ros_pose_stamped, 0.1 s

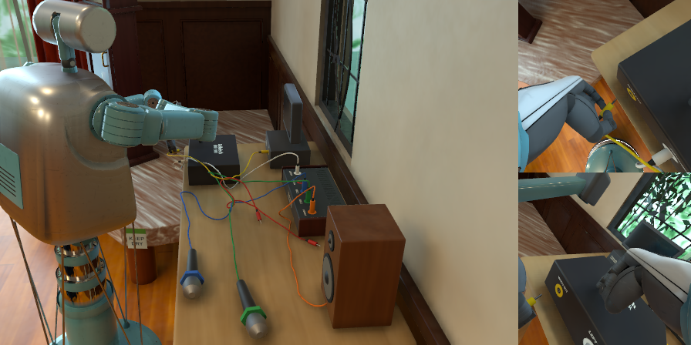R 573 83 100, 28 8 -96, 94 -22 26, 0, tips 21 44 81, 17 48 124, 6 44 74. L 522 177 30, -19 -63 -75, -52 -58 62, 0, tips 20 -36 106, 19 -56 108, 6 -45 63. Base. Camera -547 -1258 862, 65 61 -46, 68 -73 1
right_pose: {position: {x: 0.5735, y: 0.0828, z: 0.1002}, orientation: {x: 0.769, y: 0.623, z: 0.135, w: 0.057}}
right_gripper: {position: 0.0000}
right_thumb: {thumb_x: 0.0209, thumb_y: 0.0444, thumb_z: 0.0806}
right_index: {index_x: 0.0174, index_y: 0.0476, index_z: 0.1245}
right_middle: {middle_x: 0.0060, middle_y: 0.0437, middle_z: 0.0743}
left_pose: {position: {x: 0.5215, y: 0.1773, z: 0.0297}, orientation: {x: 0.890, y: -0.290, z: 0.007, w: 0.351}}
left_gripper: {position: 0.0000}
left_thumb: {thumb_x: 0.0204, thumb_y: -0.0356, thumb_z: 0.1059}
left_index: {index_x: 0.0187, index_y: -0.0557, index_z: 0.1075}
left_middle: {middle_x: 0.0063, middle_y: -0.0455, middle_z: 0.0628}
base: {forward: 0.0000, left: 0.0000, turn_left: 0.000}

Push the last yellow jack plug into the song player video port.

right_pose: {position: {x: 0.5734, y: 0.0829, z: 0.1000}, orientation: {x: 0.768, y: 0.623, z: 0.135, w: 0.057}}
right_index: {index_x: 0.0174, index_y: 0.0474, index_z: 0.1246}
right_middle: {middle_x: 0.0061, middle_y: 0.0441, middle_z: 0.0745}
left_pose: {position: {x: 0.5247, y: 0.1764, z: 0.0307}, orientation: {x: 0.883, y: -0.316, z: -0.007, w: 0.347}}
left_thumb: {thumb_x: 0.0207, thumb_y: -0.0542, thumb_z: 0.0950}
left_index: {index_x: 0.0226, index_y: -0.0387, index_z: 0.0954}
left_middle: {middle_x: 0.0063, middle_y: -0.0455, middle_z: 0.0629}
base: {forward: 0.0000, left: -0.0001, turn_left: 0.000}
